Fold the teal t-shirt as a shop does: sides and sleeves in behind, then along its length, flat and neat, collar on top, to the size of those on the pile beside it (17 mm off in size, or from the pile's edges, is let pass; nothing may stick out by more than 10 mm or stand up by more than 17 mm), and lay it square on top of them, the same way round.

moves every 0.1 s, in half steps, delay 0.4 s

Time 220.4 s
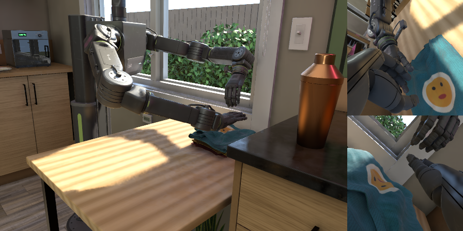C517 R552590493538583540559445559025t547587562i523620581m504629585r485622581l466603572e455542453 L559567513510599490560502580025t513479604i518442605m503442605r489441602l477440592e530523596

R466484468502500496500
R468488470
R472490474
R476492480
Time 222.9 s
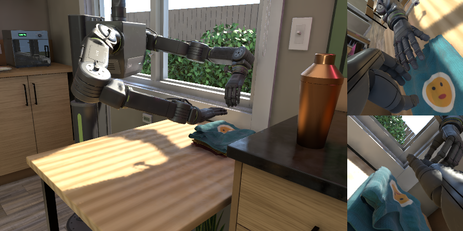C517 R536588500542584534561446558025t547587562i523620581m504629586r485622581l466603572e440536447 L559567513510599490560502580025t513479604i518442605m503442605r489441602l477440592e530523596

R492520528494504502500
R494520522
R496520516496500500500
R496518512498500500500
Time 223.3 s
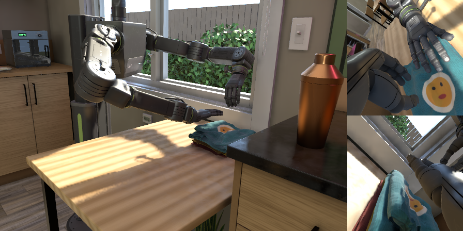C517 R533592509543586528563449559025t547587562i523620581m504629586r485622581l466603572e443536447 L559567513510599490560502580025t513479604i518442605m503442605r489441602l477440592e530523596

R498514508
R498510506
R498508504
hold
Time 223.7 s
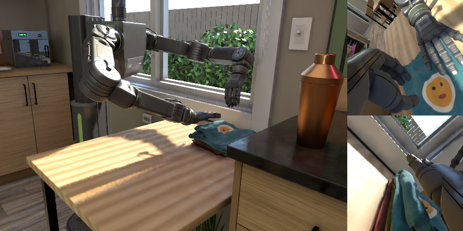C517 R533596512543587525564451559025t547587562i523620581m504629586r485622581l466603572e446536448 L559567513510599490560502580025t513479604i518442605m503442605r489441602l477440592e530523596

hold
hold
hold
R500500502
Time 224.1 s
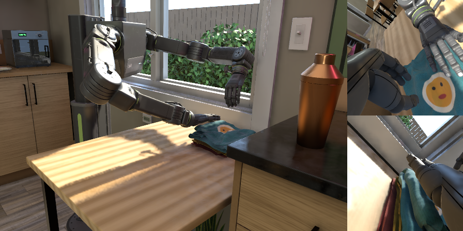C517 R532599513543587525564452560025t547587562i523620581m504629586r485622581l466603572e446538449 L559567513510599490560502580025t513479604i518442605m503442605r489441602l477440592e530523596

R500502500
R500504500
R500508500
R500510500
R500512500
R500512500
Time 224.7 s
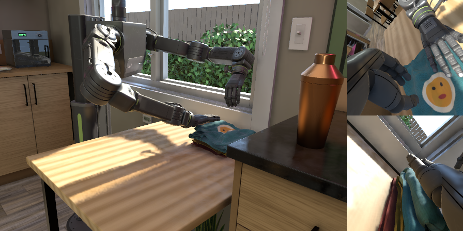C517 R532599513542587525564452560025t547587562i523620581m504629586r485622581l466603572e446539449 L559567513510599490560502580025t513479604i518442605m503442605r489441602l477440592e530523596

R502512500
R502512500
R500512500
R500512498
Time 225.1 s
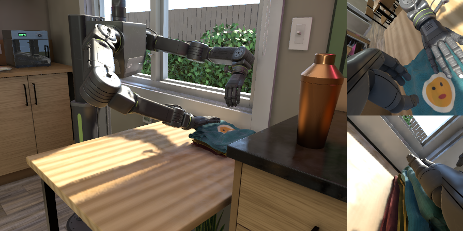C517 R533601513542587525564452560025t547587562i523620581m504629586r485622581l466603572e445541449 L559567513510599490560502580025t513479604i518442605m503442605r489441602l477440592e530523596

R500512498
R500512500
R502512500
R502512500
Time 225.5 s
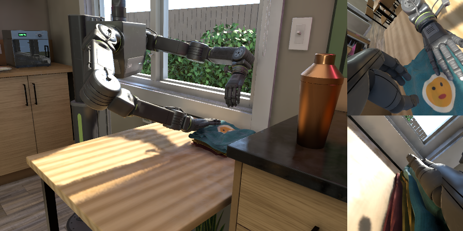C517 R533603512542587525564452560025t547587562i523620581m504629586r485622581l466603572e445543451 L559567513510599490560502580025t513479604i518442605m503442605r489441602l477440592e530523596

R502512500
R500512500
R500512498
R500512498
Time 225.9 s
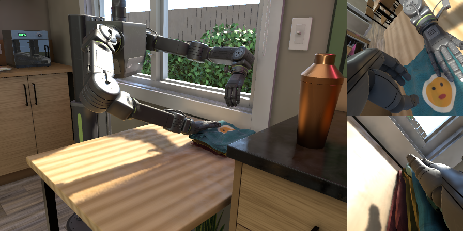C517 R533606512542587525564452560025t547587562i523620581m504629586r485622581l466603572e444545452 L559567513510599490560502580025t513479604i518442605m503442605r489441602l477440592e530523596

R502512500
R502512500
R502512500
R502512500
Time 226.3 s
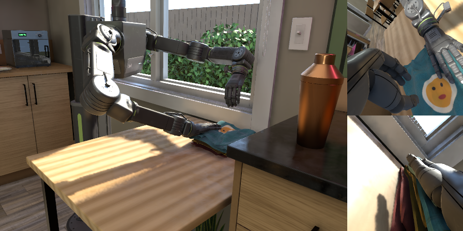C517 R534608511542587525564452560025t547587562i523620581m504629585r485622581l466603572e444548453 L559567513510599490560502580025t513479604i518442605m503442605r489441602l477440592e530523596

R500510500
R500508500
Rt501500500
Ri499500501r500500501l500500499
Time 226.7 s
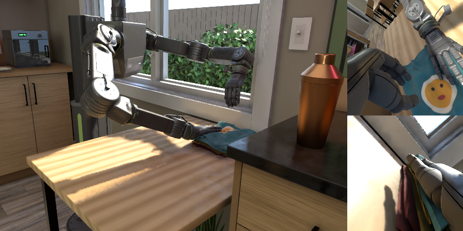C517 R534610511543587525564452560025t547587562i523620581m504629585r485622581l466603572e443550454 L559567513510599490560502580025t513479604i518442605m503442605r489441602l477440592e530523596

hold
R500500502t501499500
Rt499500500i499500500r499500500
Ri500501499r500501499
